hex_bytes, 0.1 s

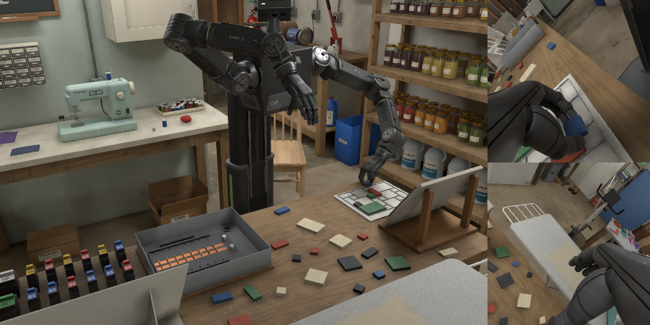R 151 376 1154, 0 100 0, 62 0 -78, 81, tips 13 -10 103, 18 89 104, 3 90 105, -11 90 102, -24 88 86. L 472 792 1555, 0 100 0, 90 0 44, 22, tips 13 -23 104, 20 -57 105, 6 -57 105, -9 -35 47, -18 -35 43. Base. Camera 837, -1 41 91, 100 3 0

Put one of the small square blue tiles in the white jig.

800800800800800800000800800800800800800800800800800800800800800800806802803800800800E96800800800800800800800800800800800800800800800800800800
